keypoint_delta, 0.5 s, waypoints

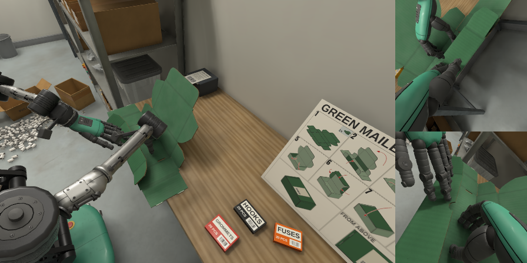R -174 576 487, 0 100 0, -39 0 92, 42, tips 15 20 124, 21 79 125, 4 75 125, -13 77 122, -28 79 109. L -357 568 470, -12 99 -1, -97 -12 -20, 30, tips 56 -104 74, 26 -139 102, 4 -159 95, -18 -145 98, -40 -123 85. Base. Camera 1394, 1 72 70, 100 -1 0

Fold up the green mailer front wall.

R502515498503499487497502499t499491500i501492500m499503501r500499500l500500500 L512516507494495496462498490t500500500i501495495m500523522r500500500l500500500 B500500500
